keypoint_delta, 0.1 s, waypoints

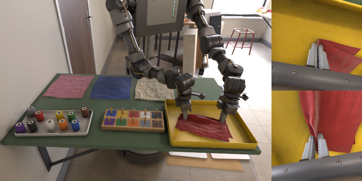R 268 641 722, 17 98 -3, -6 -2 -100, 9. L 458 643 700, 0 100 -4, -6 -4 -100, 2. Base. Camera 664, 1 55 83, 100 -1 0

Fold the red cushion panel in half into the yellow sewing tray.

R502486510495502482496499491 L501484505499499503499499494 B500500500
